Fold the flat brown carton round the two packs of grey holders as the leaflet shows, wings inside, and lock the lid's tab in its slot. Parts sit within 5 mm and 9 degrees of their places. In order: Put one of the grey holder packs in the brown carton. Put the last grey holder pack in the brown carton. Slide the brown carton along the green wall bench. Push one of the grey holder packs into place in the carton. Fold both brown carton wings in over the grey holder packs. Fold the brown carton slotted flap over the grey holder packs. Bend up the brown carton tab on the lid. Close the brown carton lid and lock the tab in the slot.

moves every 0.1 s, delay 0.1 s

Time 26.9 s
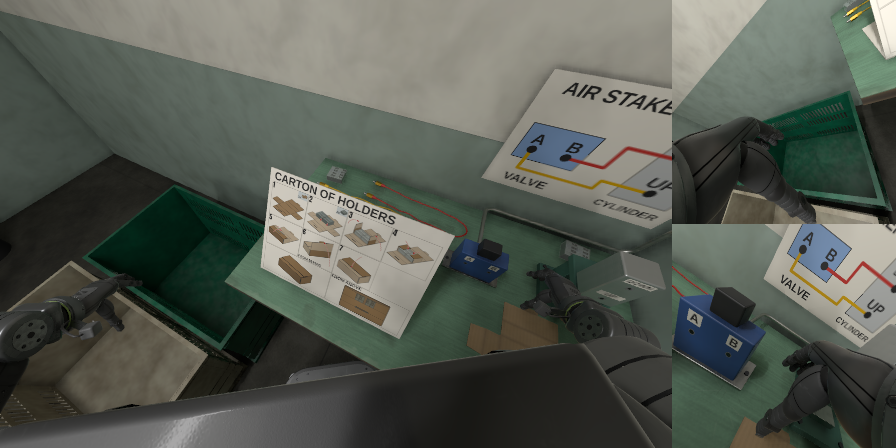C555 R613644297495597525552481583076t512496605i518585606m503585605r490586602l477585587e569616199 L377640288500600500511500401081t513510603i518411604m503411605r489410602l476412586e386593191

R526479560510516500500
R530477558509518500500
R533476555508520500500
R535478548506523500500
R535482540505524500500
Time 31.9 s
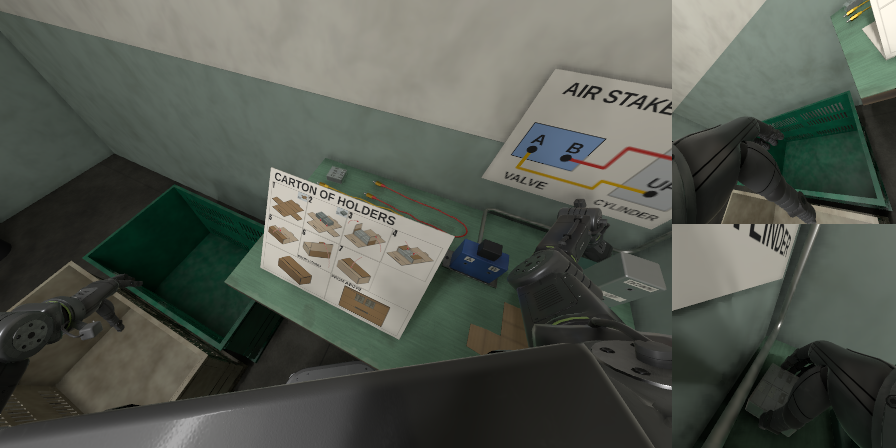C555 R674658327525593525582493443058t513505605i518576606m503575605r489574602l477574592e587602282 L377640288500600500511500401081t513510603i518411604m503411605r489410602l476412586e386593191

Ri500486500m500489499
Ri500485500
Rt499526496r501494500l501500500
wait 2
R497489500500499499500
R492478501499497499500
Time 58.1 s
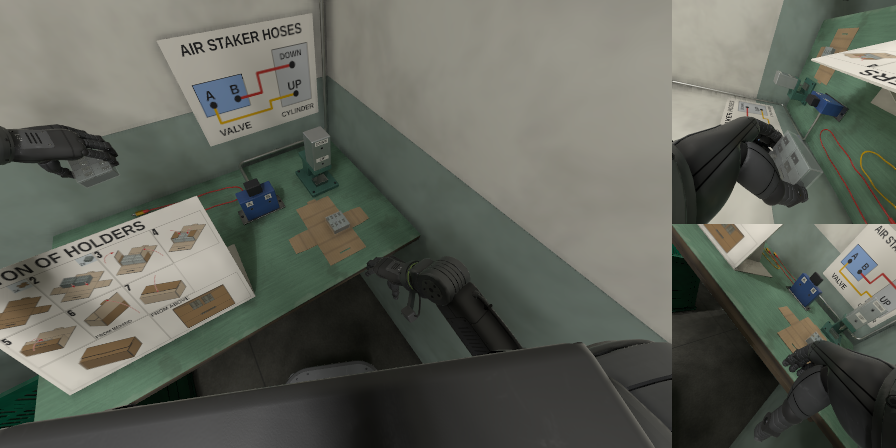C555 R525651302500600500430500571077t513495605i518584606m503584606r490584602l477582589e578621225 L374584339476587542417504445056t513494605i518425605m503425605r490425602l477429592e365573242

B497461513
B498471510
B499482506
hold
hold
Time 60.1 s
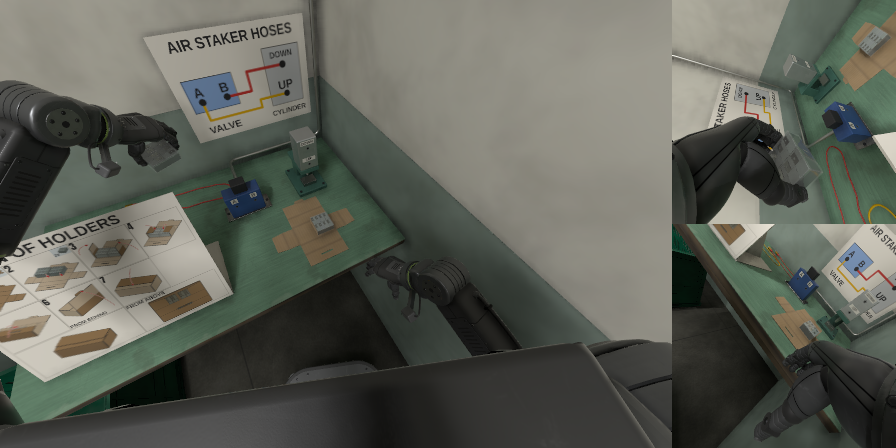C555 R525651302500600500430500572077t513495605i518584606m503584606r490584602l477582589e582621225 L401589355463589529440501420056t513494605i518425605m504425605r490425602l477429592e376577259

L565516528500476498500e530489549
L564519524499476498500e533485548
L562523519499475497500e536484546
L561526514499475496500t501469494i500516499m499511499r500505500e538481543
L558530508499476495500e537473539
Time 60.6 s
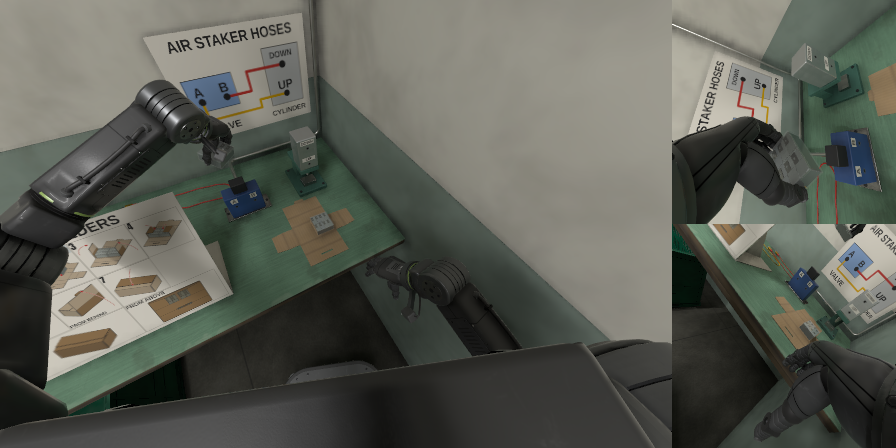C555 R525651302500600500430500572077t513495605i518584606m503584606r490584602l477582589e581621225 L427597365459590513471500404056t513494605i518425605m503425605r490425602l477429592e388572279

L555533502500476495500e538468536
L550538494500476494500e537467531
L547542487500476493500e537473526
L543545481501477492500e537483522
L540548478501478491500e537491519
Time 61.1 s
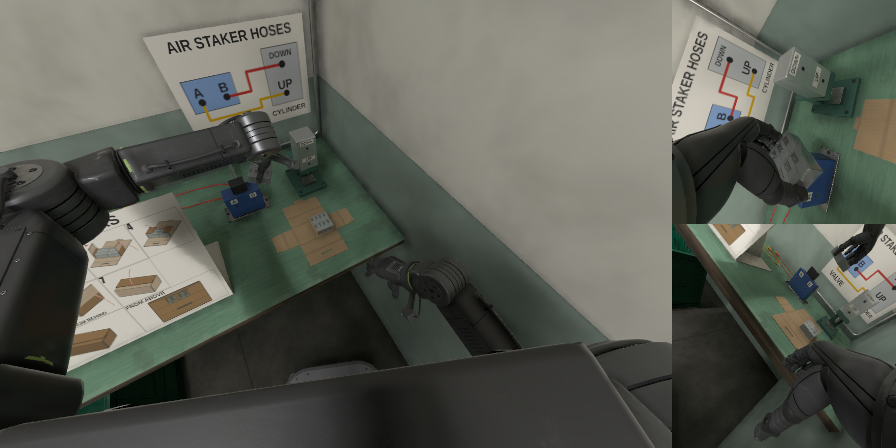C555 R525651302500600500430500572077t513495605i518584606m503584606r490584602l477582589e581621225 L449613363465594498505500400056t513494605i518425605m502425605r490425602l477429592e404561293

L538550476502479491500e538499517
L537552476502480492500e540505515
L535554478502481493500e545507514
L532556480502483493500e547508512
L526554483502486494500e544513509
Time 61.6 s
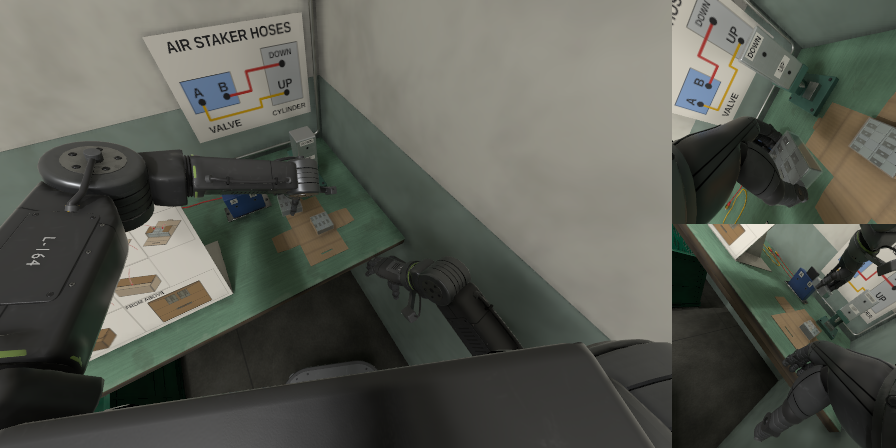C555 R525651302500600500430500572077t513495605i518584606m503584606r490584602l477582589e581621225 L465635354477597492533500406056t513494605i518425605m502425605r490425602l477429592e420560300

L520550487502489496500e534521503
L513540492e524524500
L507529495501497498500e515521499
L503517497501499499500
hold
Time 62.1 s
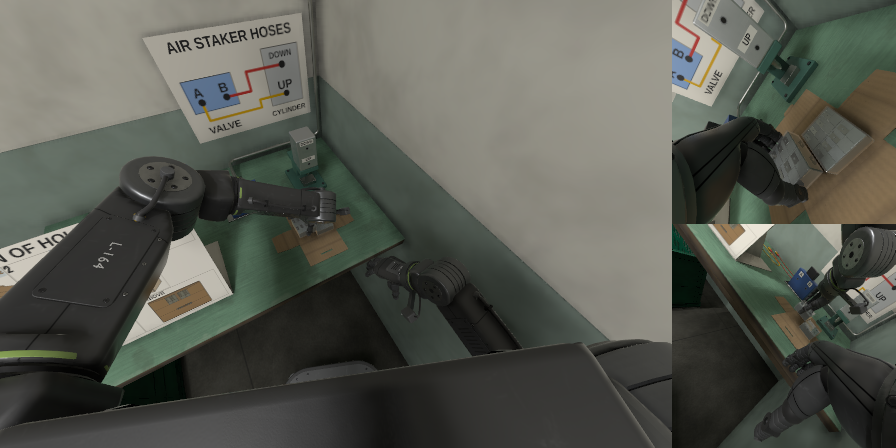C555 R525651302500600500430500571077t513495605i518584606m503584606r490584602l477582589e581621225 L472653350483598491545500411056t513494605i518425605m502425605r490425602l477429592e433568302

hold
hold
hold
L500506499498501504500
L500512498496502507500
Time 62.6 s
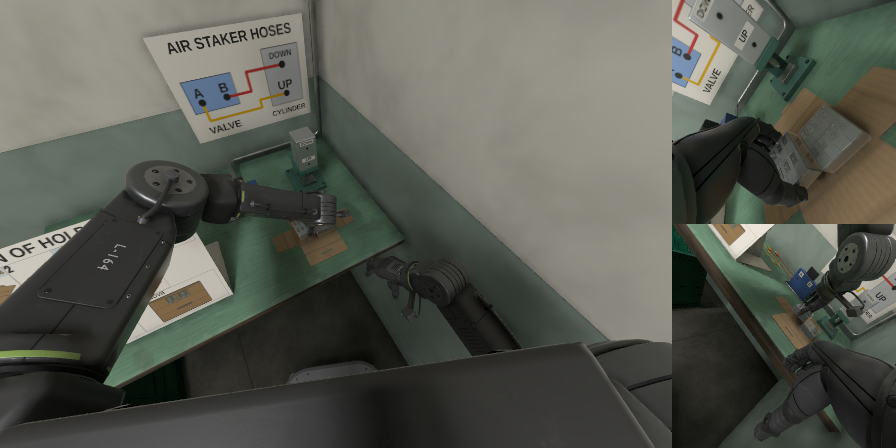C555 R525651302500600500430500571077t513495605i518584606m503584606r490584602l477582589e581621225 L472654350483598491545500411056t513494605i518425605m502425605r490425602l477429592e434569302

L500513498
L499511498
L499508499
L499505499t499476497i500513500m501508499r500504500
Lt500492500i500504500m500503500r500501500
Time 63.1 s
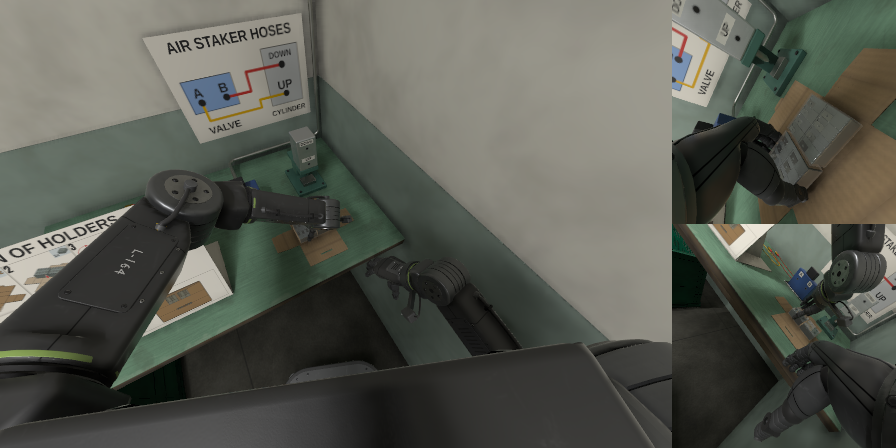C555 R525651302500600500430500571077t513495605i518584606m503584606r490584602l477582589e581621225 L472659350477597488544500410056t513494605i518425605m502425605r490425602l477429592e438573301

Lt500501500i500499500m500499500r500499500
L499501499t500501500r500498500l500498500
Lt500501500i500498500m500498500r500498500
L499500499t500501500i500498500m500497500r500497500
Lt500506500i500495500m500494500r500494500l500494499
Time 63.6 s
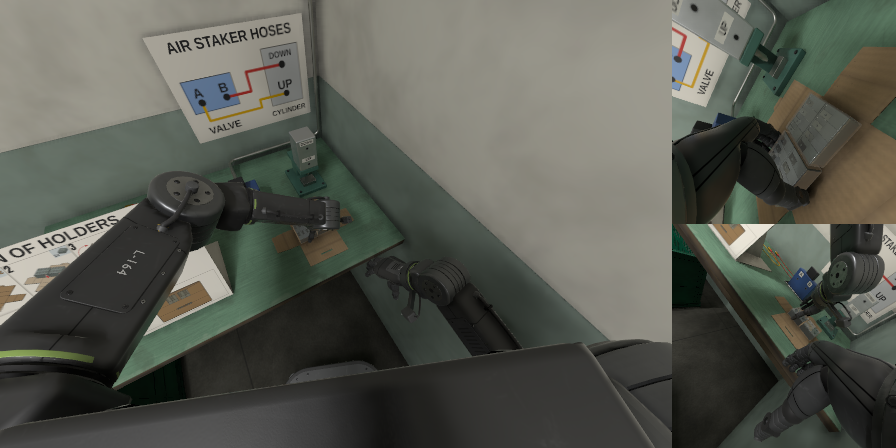C555 R525651302500600500430500571077t513495605i518584606m503584606r490584602l477582589e581621225 L472660350477597489543500410062t513497605i518423605m502423605r489423602l477427592e438573301

Lt500509500i500492500m500492500r500492500l500489496
Li500495500m501496500r500496500
Lt500503500i500499500l500496498
L500498499
L500492499
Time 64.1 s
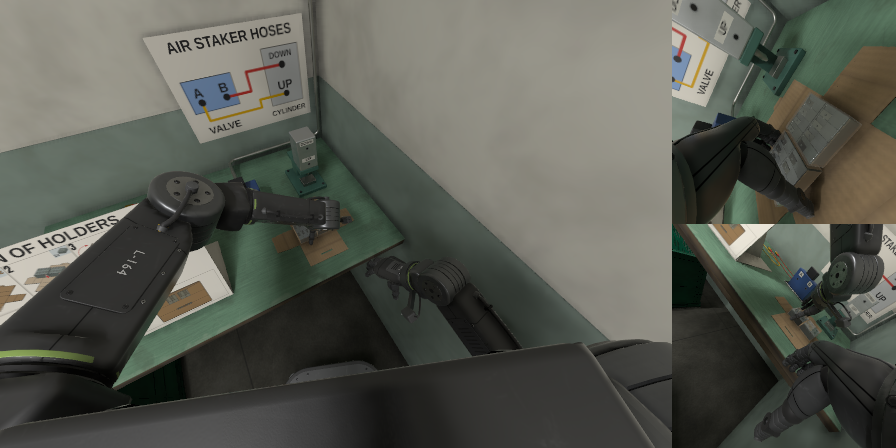C555 R525651302500600500430500571077t513495605i518584606m503584606r490584602l477582589e581621225 L472660350477597489543500410077t513506605i518416605m503416605r489416602l477418589e438574301

L500484498500501500500
L500474496500503500500
L501467491501506499500e484472504
L503465483501512497500
L504466475501517495500
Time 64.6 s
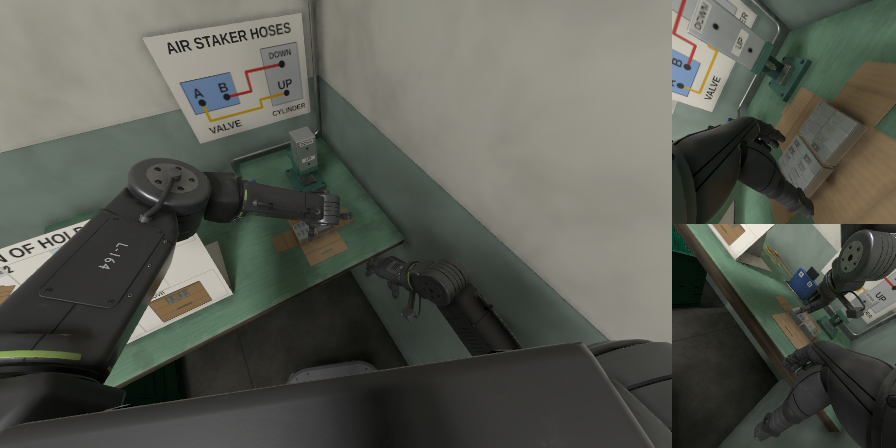C555 R525651302500600500430500571077t513495605i518584606m503584606r490584602l477582589e581621225 L472651348477597490539500408077t513505605i518416605m503416605r489416602l477418589e435568302

L506472470501521494500
L507477468501523494500
L507483467501524494500
L507486467500524493500e473482494
L507489467500524493500
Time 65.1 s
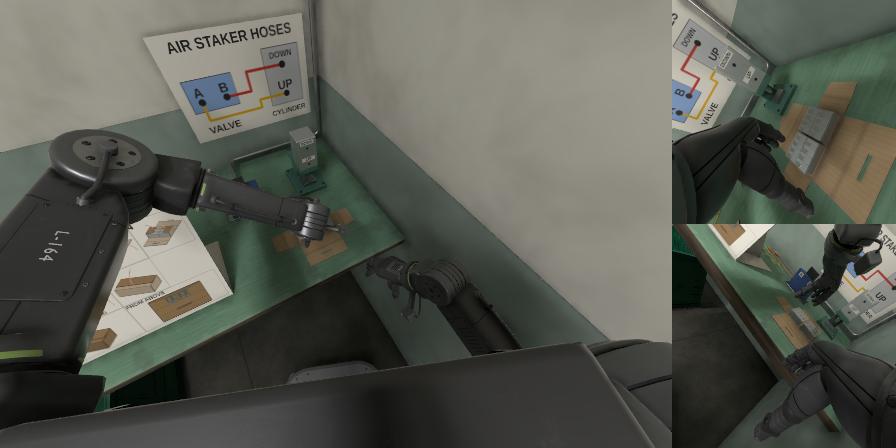C555 R525651302500600500430500571077t513495605i518584606m503584606r490584602l477582589e581621225 L475641337483598499510501400077t513505605i518416605m503416605r489416602l477417589e423557301

L507490467499524493500
L507492467499524493500
L507494467498524493500
L506495468498524493500
L506495469498523494500
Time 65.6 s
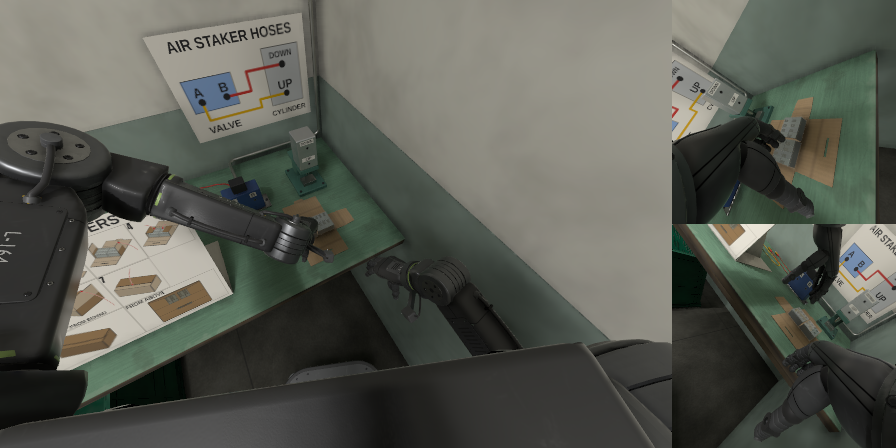C555 R525651302500600500430500571077t513495605i518584606m503584606r490584602l477582589e581621225 L478638324492600502476500403077t513505605i518416605m503416605r489416602l477417589e413552298

L506496472498522494500e478503489
L505497476498519495500e479506490
L504498483498513497500e487503493
hold
hold
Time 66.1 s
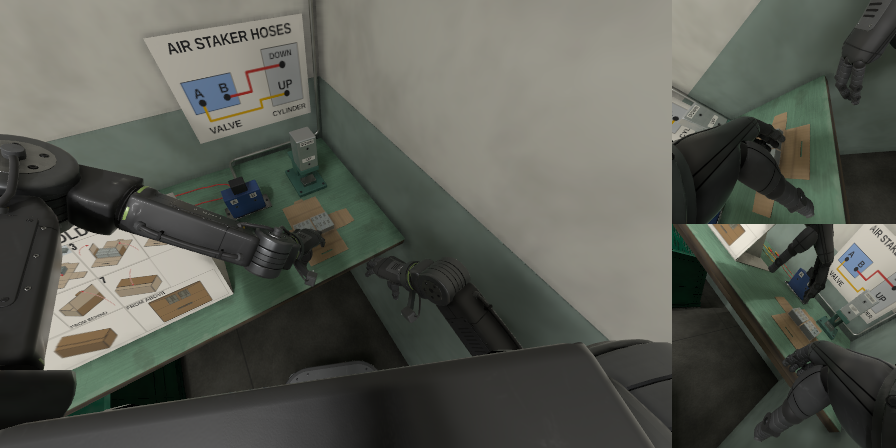C555 R525651302500600500430500571077t513495605i518584606m503584606r490584602l477582589e581621225 L481637314499600501451500413077t513505605i518416605m503416605r489416602l477417589e405553294

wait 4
L499500499
hold
hold
R500498499 L499498499
R500492499e500493501 L499493499e499494500
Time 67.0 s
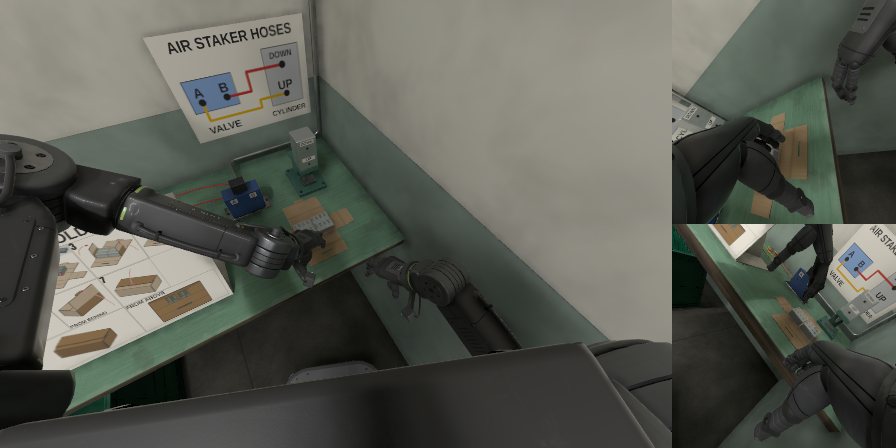C555 R525651302500600500430500571077t513495605i518584606m503584606r490584602l477582589e581621225 L480637314500600500450500413077t513505605i518416605m503416605r489416602l477417589e404553294

R500483499e500484501 L500484499e499485500
R500474499e500476501 L500475499e500476500
R500467499e500473502 L500467499e499469499
R500467499e500472502 L500466499e499468499
R500468499e500472502 L500468499e499469500
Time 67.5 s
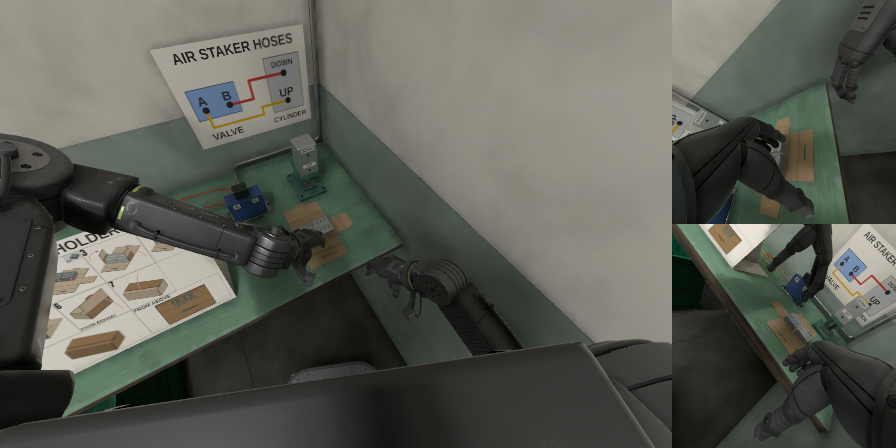C555 R525650302500600500430500572077t513495605i518584606m503584606r490584602l477582589e581622225 L480636314500600500450500413077t513505605i518416605m503416605r489416602l477417589e404554294

R500471499e500472502 L500470499e500471500
R500472499e500473501 L500472499e500472500
R500473499e500473501 L500473499e500474500
R500474499e500473500 L500475499e500475500
R500479499e499473499 L500479499e501477501
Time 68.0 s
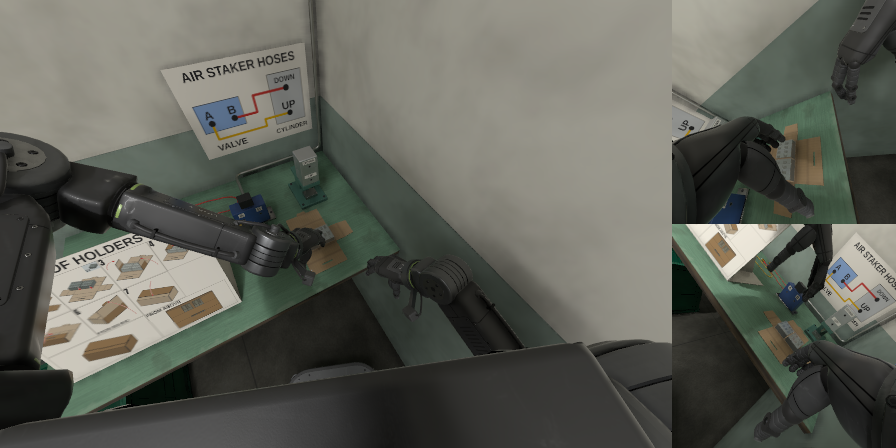C555 R525649302500600500430500572077t513495605i518584606m503584606r490584602l477582589e582622225 L480635314500600500450500413077t513505605i518416605m503416605r489416602l477417589e404553294

R499487499e499481499 L500486499e501485501
Re499490499 Le501492500
hold
R500498499
hold
hold
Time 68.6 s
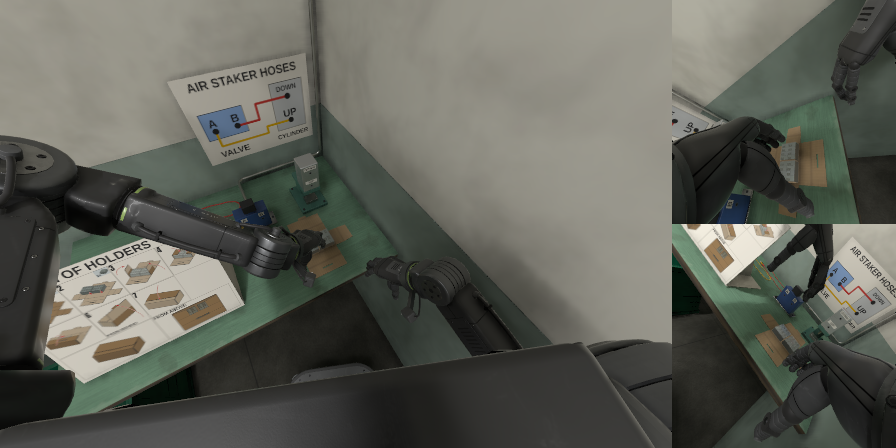C555 R525651302500600500430500571077t513495605i518584606m503584606r490584602l477582589e581621225 L480637314500600500450500413077t513505605i518416605m503416605r489416602l477417589e404553294

hold
B500501502
B502503511
B504507525
B505511540
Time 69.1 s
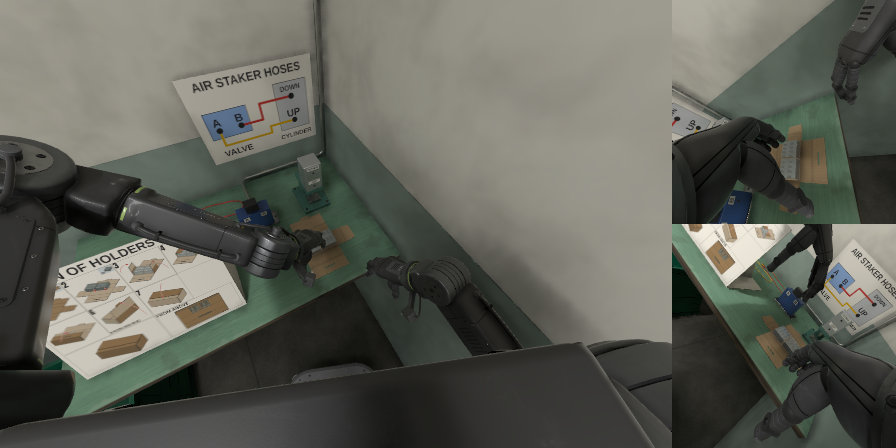C555 R524651302500600500430500571077t513495605i518584606m503584606r490584602l477582589e581621224 L480637314499600500450500413077t513505605i518416605m503416605r489416602l477417589e404553295

B506515553
B508518562
B509519569
B509520572
B508520571
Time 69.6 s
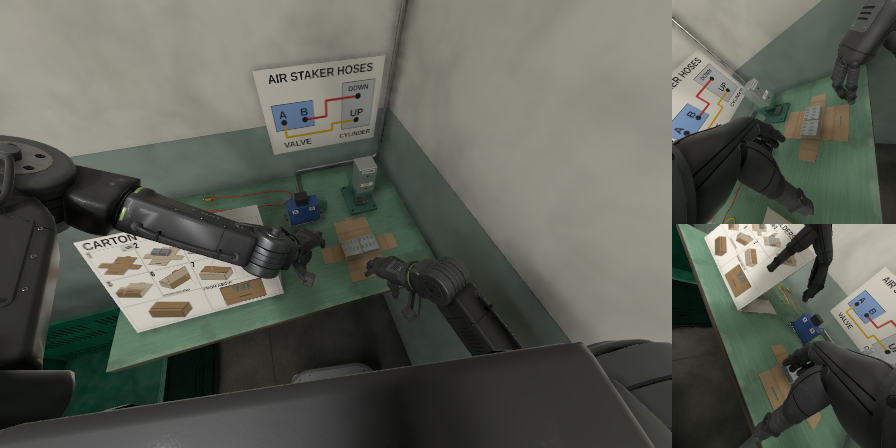C555 R525651302500600500430500571077t513495605i518584606m503584606r490584602l477582589e583621222 L481637314500600500450500413077t513505605i518416605m503416605r489416602l477417589e407553296

B508519567
B507517561
B506515551
B505511538
B503506524
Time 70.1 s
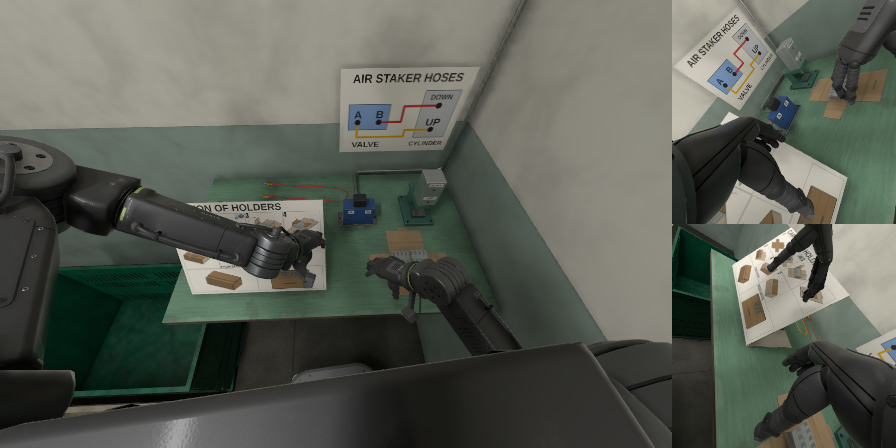C555 R525651302500600500430500571077t513495605i518584606m503584606r490584602l477582589e583621223 L481637314500600500450500413077t513505605i518416605m503416605r489416602l477417589e407553295

hold
hold
hold
hold
hold
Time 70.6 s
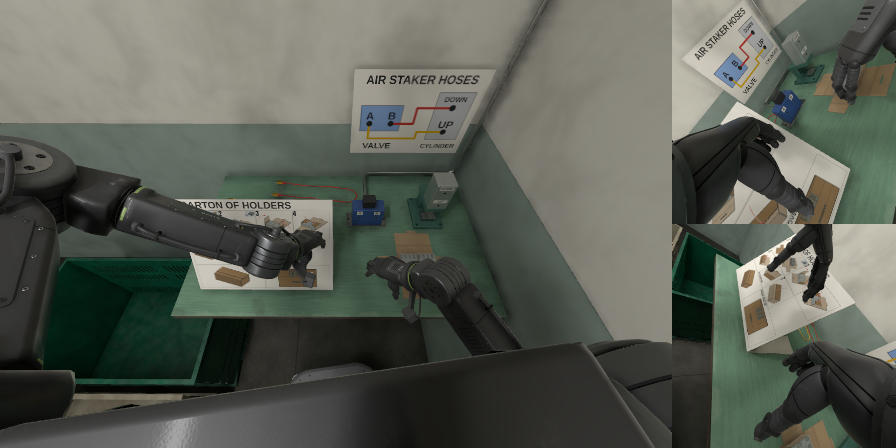C555 R525651302500600500430500571077t513495605i518584606m503584606r490584602l477582589e581621225 L480637314499600500450500413077t513505605i518416605m503416605r489416602l477417589e403553294

hold
hold
hold
hold
Rm500498500
